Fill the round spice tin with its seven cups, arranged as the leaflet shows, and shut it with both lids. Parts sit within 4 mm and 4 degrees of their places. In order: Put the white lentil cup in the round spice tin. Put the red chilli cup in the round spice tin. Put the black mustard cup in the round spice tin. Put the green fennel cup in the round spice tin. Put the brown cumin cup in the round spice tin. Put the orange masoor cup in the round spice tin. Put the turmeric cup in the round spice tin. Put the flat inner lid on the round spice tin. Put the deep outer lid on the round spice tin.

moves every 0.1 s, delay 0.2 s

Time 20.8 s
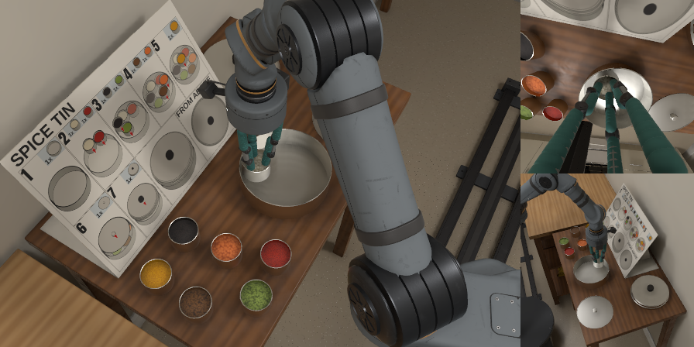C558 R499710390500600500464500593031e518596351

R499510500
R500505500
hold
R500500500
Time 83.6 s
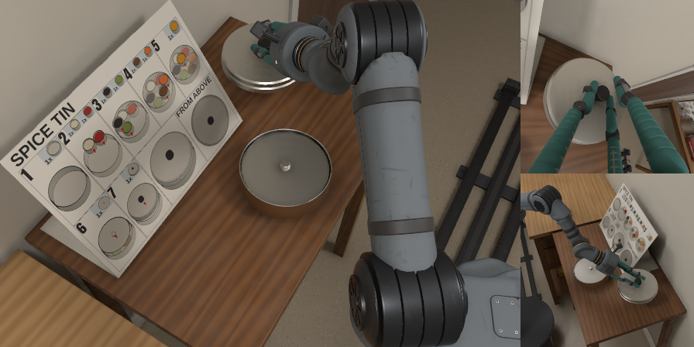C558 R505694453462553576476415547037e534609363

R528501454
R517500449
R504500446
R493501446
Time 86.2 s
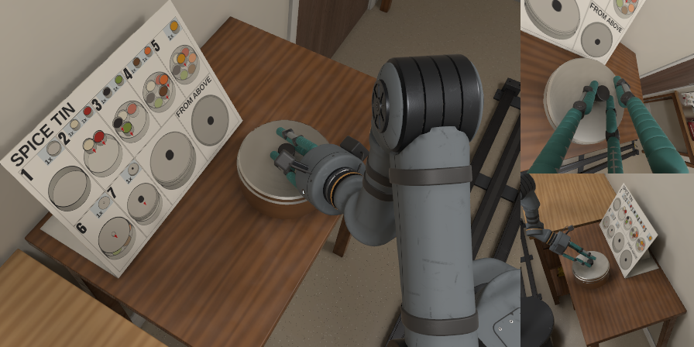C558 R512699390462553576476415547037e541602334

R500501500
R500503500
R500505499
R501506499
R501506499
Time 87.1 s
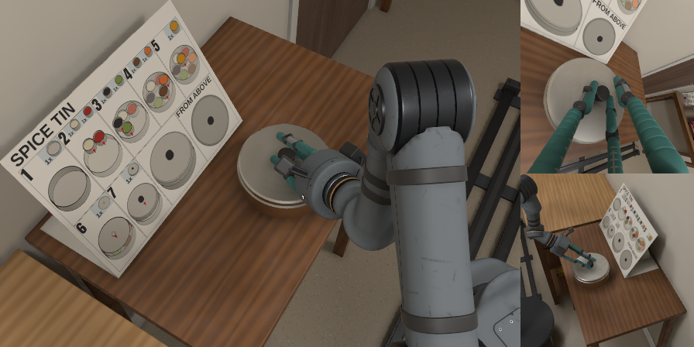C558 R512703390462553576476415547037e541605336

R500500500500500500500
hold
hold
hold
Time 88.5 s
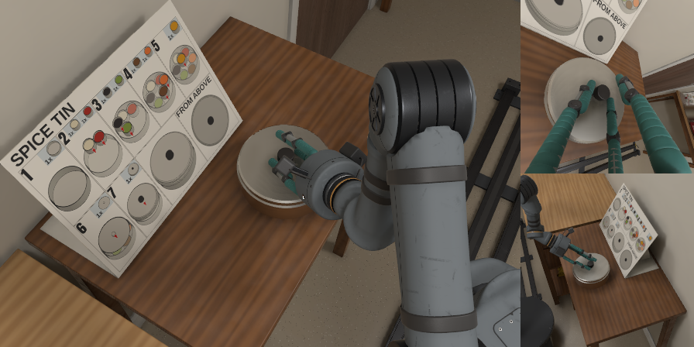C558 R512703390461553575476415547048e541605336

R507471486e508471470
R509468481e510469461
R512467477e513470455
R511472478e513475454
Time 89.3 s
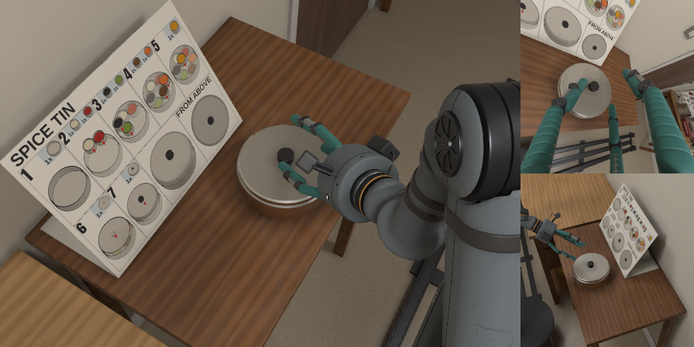C558 R519681377461553575476415547080e549585309

R500498499
hold
hold
hold
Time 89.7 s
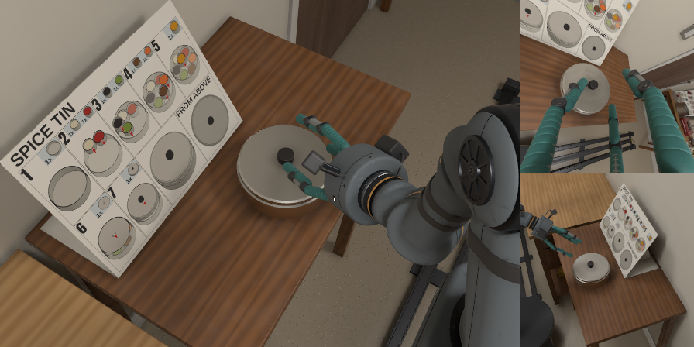C558 R520678375461553575476415547080e551582303

hold
hold
hold
hold
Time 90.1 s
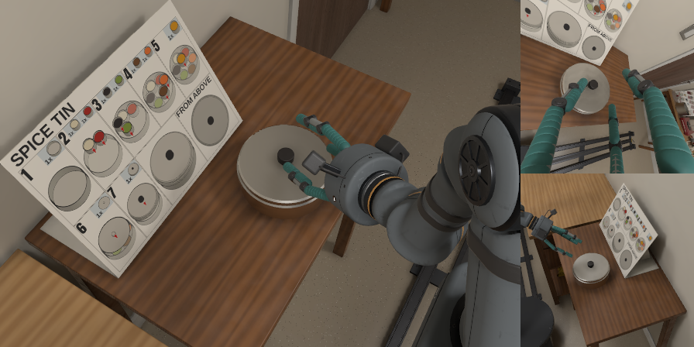C558 R520678375461553575476415547080e551582303

hold
hold
hold
hold
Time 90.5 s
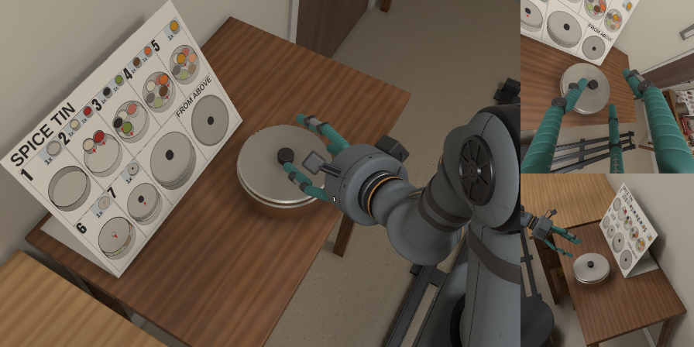C558 R520678375461553575476415547080e551582303

done
